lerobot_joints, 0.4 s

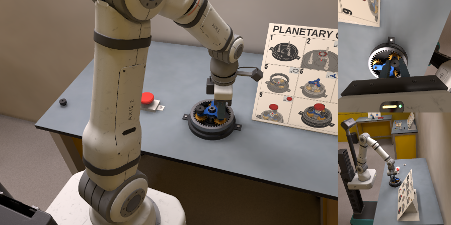R joints 18 14 125 0 42 56, 445 -124 79, 0 0 -100, -96 -28 0, 24. Torso joints 453. Camera -187 -273 710, 64 33 -70, 39 -92 -7
{"j1.pos": 18.0, "j2.pos": 13.6, "j3.pos": 124.8, "j4.pos": 0.4, "j5.pos": 41.7, "j6.pos": 55.6, "grip.pos": 22, "t1.pos": 453.3}

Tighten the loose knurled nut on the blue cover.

{"j1.pos": 18.1, "j2.pos": 13.7, "j3.pos": 124.7, "j4.pos": 0.4, "j5.pos": 41.7, "j6.pos": 104.9, "grip.pos": 11, "t1.pos": 453.2}
